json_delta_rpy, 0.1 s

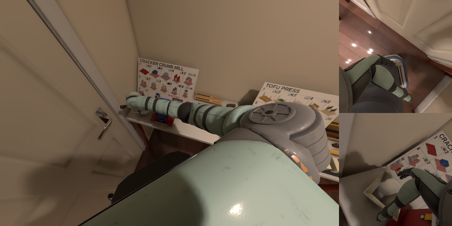R 555 -79 934, 0 0 -100, 90 -44 0, 81, tips 12 -19 99, 18 97 100, 3 98 101. L 160 205 618, 53 -68 -51, 27 -43 86, 81, tips 13 10 103, 18 -89 104, 3 -90 105. Base. Head -29 57. Camera 53 -32 1562, 47 -26 -84, -48 -88 0

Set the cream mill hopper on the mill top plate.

{"right": {"position": {"x": -0.1, "y": 0.0, "z": -5.1}}}
